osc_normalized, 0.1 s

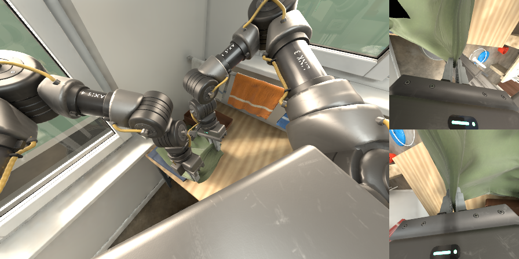R 331 -233 234, -37 -18 -91, 81 41 -41, 8. L 253 -95 251, -36 -18 -92, -81 -42 40, 8. Base. Head -25 53. Camera 119 -32 724, 55 -26 -79, -42 -91 0

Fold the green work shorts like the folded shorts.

[0.022, 0.021, 0.000, 0.002, -0.001, 0.019, 0.90, 0.014, 0.019, 0.003, -0.001, -0.001, 0.019, 0.88, -0.005, 0.000, -0.019, 0.000, 0.000]
